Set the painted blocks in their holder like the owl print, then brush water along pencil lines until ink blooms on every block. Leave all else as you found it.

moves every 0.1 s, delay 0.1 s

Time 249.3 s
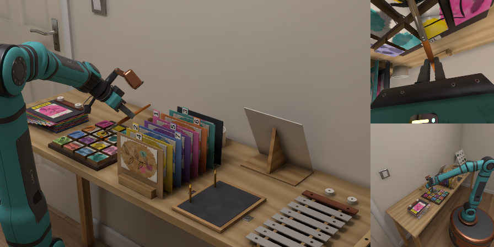C524 R452691694560573533452501588012

R490496497
hold
hold
hold
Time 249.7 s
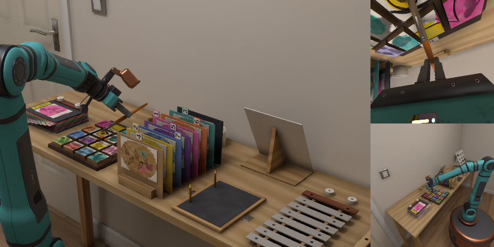C524 R449690694561572533452500588012

hold
R494500497
R489501496
R491501500
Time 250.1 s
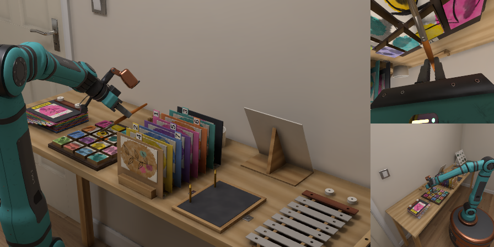C524 R448691694561572533452500588012

R498500505
R505500508
R509500508
R511499505
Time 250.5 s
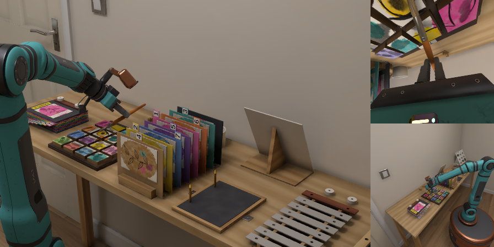C524 R448691696561572533452500588012

R513499503501500499500
R514499499
R513499497
R503497494
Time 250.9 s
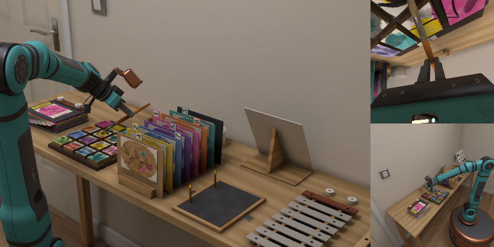C524 R452691697561572534452500588012

R491497492
R481498490
R478500489
R485501487
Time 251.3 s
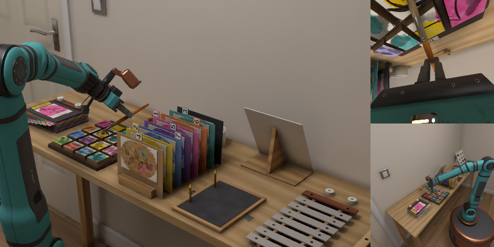C524 R449691694562571534452500588012

R494500486
R501500487500500500500
R506499489
R508499491
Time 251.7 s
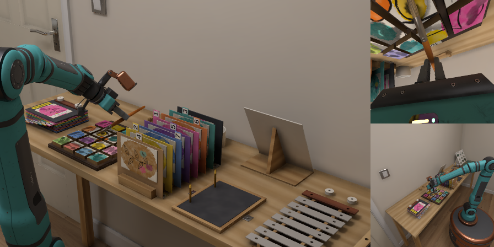C524 R447691690561571534452500588012

R511499492
R512499495
R512499497
R512499501
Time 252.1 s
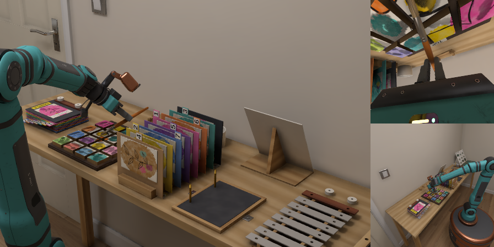C524 R451691688562571534452500588012

R511499504500500499500
R510499507
R508499509501500499500
R505499510
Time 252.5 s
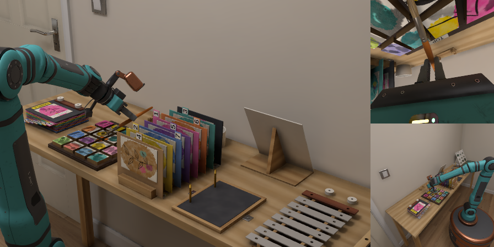C524 R454691690562571534452501588012

R502499511
R499499511
R497499511
R494499511
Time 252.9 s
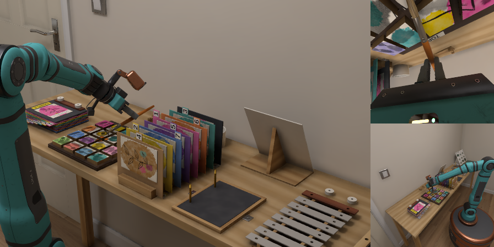C524 R455692694562571534452500588012

R490499509
R481498505
R471497500
R463498496
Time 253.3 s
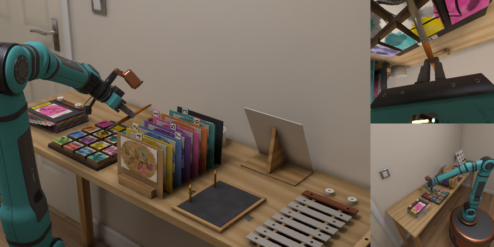C524 R451691696562570534452500588012

R462500495
R473501499500500500500
R488501505
R500500510
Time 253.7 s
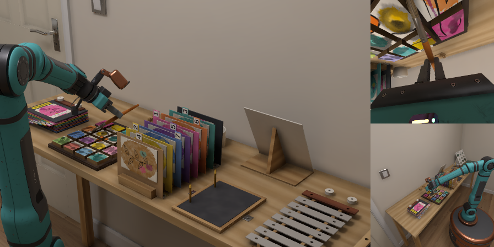C524 R440692696563570534452500588012

R506499511
R508499511501500499500
R509499510
R510499510
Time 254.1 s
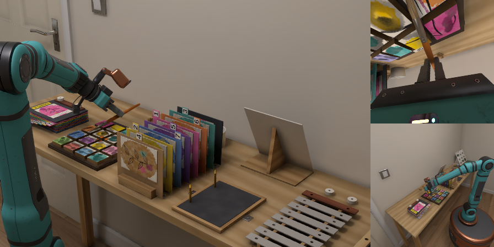C524 R442692700563570534452500588012

R512499509
R512499509
R512499507
R512498501
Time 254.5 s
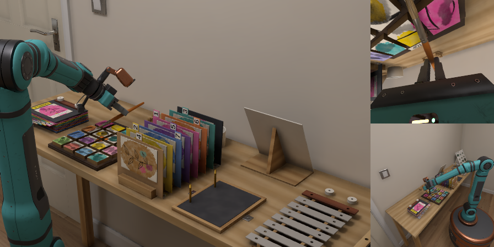C524 R446692703563570535452500588012

R511496494
R511497489
R511499486
R511501487500500499500
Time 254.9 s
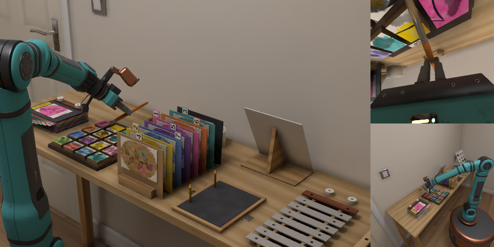C524 R449691702563569535452500588012

R511501487
R511499488
R511499488
R510499488
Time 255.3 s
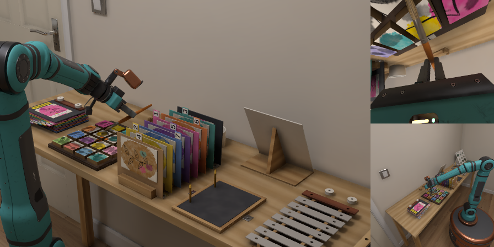C524 R453692698563569535452500588012

R508499487
R507499487
R505499486
R505499485
